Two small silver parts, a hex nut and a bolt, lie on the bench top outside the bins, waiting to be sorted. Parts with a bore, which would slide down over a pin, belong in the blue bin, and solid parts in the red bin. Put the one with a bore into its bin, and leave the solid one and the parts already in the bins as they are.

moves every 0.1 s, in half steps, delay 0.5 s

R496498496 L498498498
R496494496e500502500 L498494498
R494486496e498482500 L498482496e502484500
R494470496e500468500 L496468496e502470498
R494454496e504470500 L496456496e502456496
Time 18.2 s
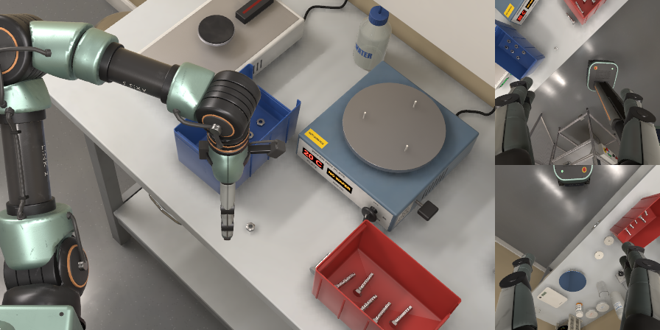C559 R572787319500600500499500600126t500425646i512574647m488574647e501747287 L500783411500600500501500400126t500575645i512426647m488426647e424727435

R494444496e510482499 L496446496e501446492
R496444496e512482499 L498444498e501444490
R496454494e506470500 L498450498e502452496
R496456496e500456500 L498454498e502456500
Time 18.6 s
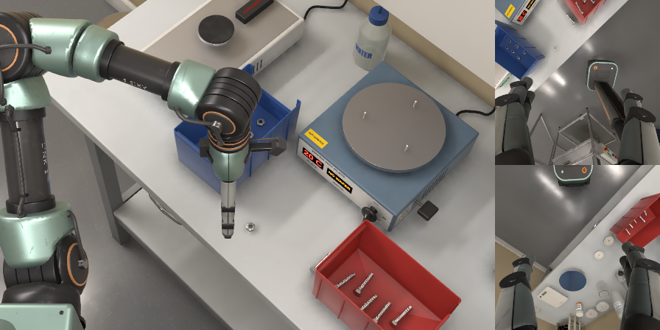C559 R572784320500600500499500600126t500425646i512574647m488574647e501744287 L500779411500600500501500400126t500575645i512426647m488426647e424724434

R494458496e500454500 L498456498e502456500
R494458498e500460500 L496456498e502458500
R494454496e502462500 L496452498e502454498
R494452496e502460500 L496452496e502452498
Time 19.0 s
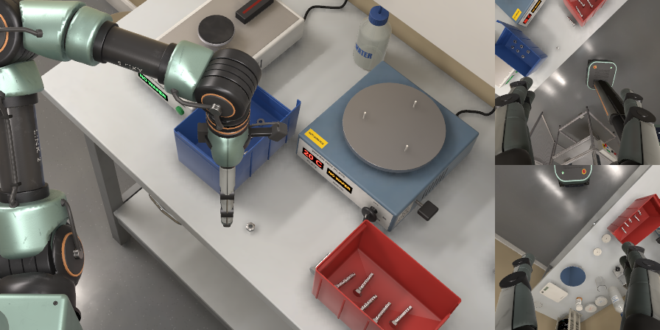C559 R572772319500600500499500600126t500425646i512574647m488574647e503737287 L500768411500600500501500400126t500575645i512426647m488426647e423713433

R496460494e496446500 L498460496e504458504
R496474494e490438501 L498474496e507472510
hold
L496496498
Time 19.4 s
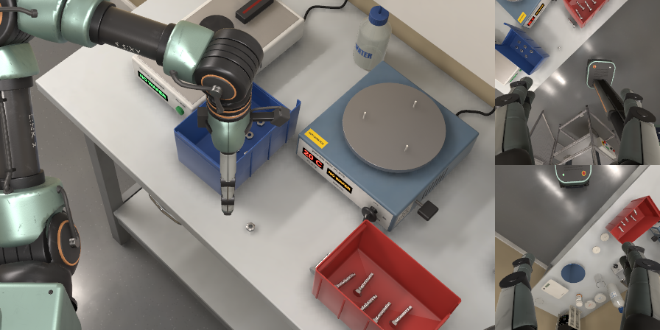C559 R572763320500600500499500600126t500425646i512574647m488574647e503728287 L500758411500600500501500400126t500575645i512426647m488426647e423703433

hold
hold
hold
hold
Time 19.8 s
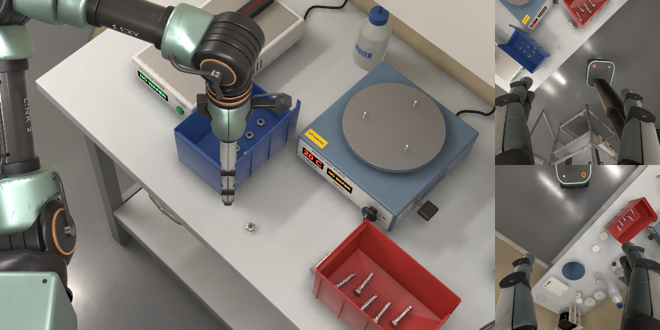C559 R572757319500600500499500600126t500425646i512574647m488574647e501717287 L500753411500600500501500400126t500575645i512426647m488426647e424697435

hold
hold
hold
L498498498
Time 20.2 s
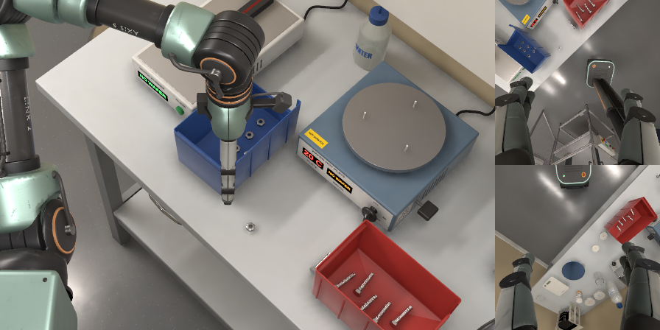C559 R572757319500600500499500600126t500425646i512574647m488574647e502717287 L500753411500600500501500400126t500575645i512426647m488426647e424697435

hold
hold
hold
hold
L502512500500494500500t500496500i500504500m500504500
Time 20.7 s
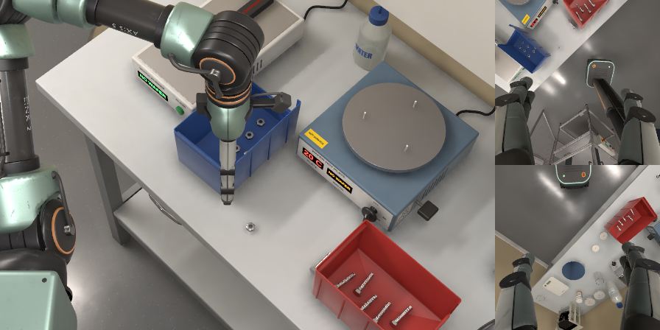C559 R572757319500600500499500600126t500425646i512574647m488574647e502717287 L500753411500600500501500400126t500575645i512426647m488426647e424697435

L508528501500488498500t500488500i500512500m500512500
L517546507502480498500t500488500i500512500m500512500
L521560511502474500500t500490500i500511500m500511500
L525570512500470500500t500493500i500511500m500511500
L527578512500466500500t500494500i500511500m500511500
L525580514500464500500t500494500i500511500m500511500
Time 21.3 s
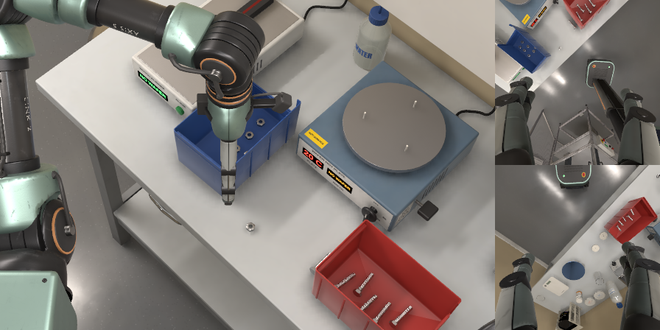C559 R572757319500600500499500600126t500425646i512574647m488574647e502717287 L500755411500600500504500400126t500573646i512428647m488428647e425700437

L523580518502464498500t500494499i500511499m500511499
L521580521502464498500t500493500i500511495m500511495
L518580523500466500500t500492499i500512490m500512490
L514580525500466500500t500491500i500513485m500513485
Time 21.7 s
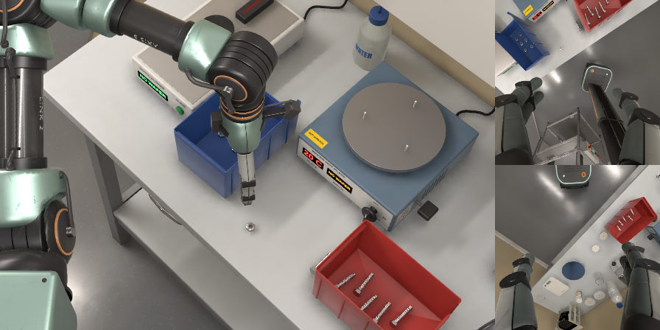C559 R572757320500600500499500600126t500425646i512574647m488574647e502718287 L506769414500600500524500403100t500560646i512443647m488443647e433711444

L512582527502464498500t500491496i500511488m500511488
L508582530502464498500t500491493i500511493m500511493
L504582530502464500500t500491490i500510498m500510498e501610508
Re500500500 L500582530502464500500t500488487i500506499m500506499e498588502
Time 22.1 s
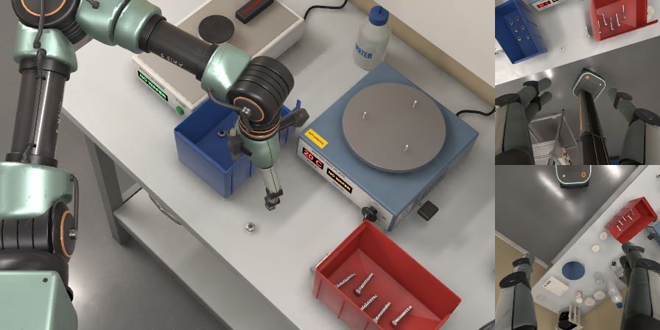C559 R572757319500600500499500600126t500425646i512574647m488574647e502717287 L512790419500600500552500415075t500551646i512460642m488460642e439725450

L498580530502464500500t500489490i500505499m500505499e498516500
L494578530502464500500t500491494i500502500m500502500e502472500
Re502504500 L488578533502466500500t500494498e496510500
L488578535500466498500t500495500e484578499
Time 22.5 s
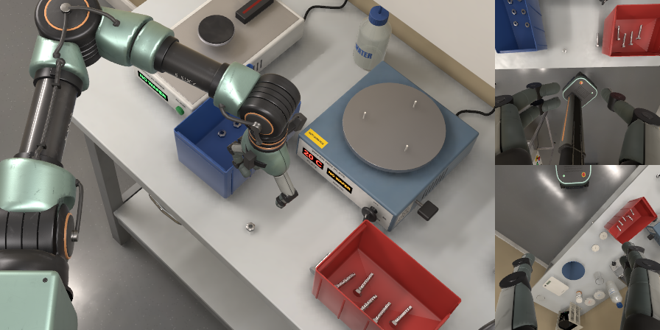C559 R572757319500600500499500600126t500425646i512574647m488574647e502718287 L515806425500600500571500430052t500541641i512472631m488472631e440747453

L488582535500464498500t500496500
L484590531500466500500t500497500
L482588527502470500500
L479590521502476500500
